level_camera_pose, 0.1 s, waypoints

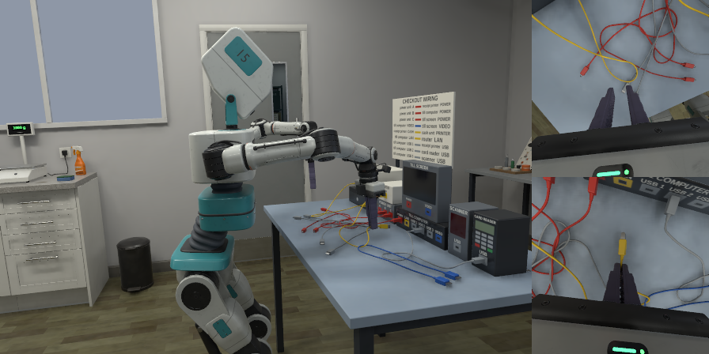R 374 397 1298, 10 100 1, 26 -1 -97, 3. L 199 301 1628, 5 100 -5, -15 -4 -99, 25. Base. Camera 444, -1 15 99, 100 5 0
R594599575510600501526499403003 L550575657505600495485496401025 B500500500

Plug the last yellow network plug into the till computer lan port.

R590582576510600501525499403000 L553577645488595472519474405025
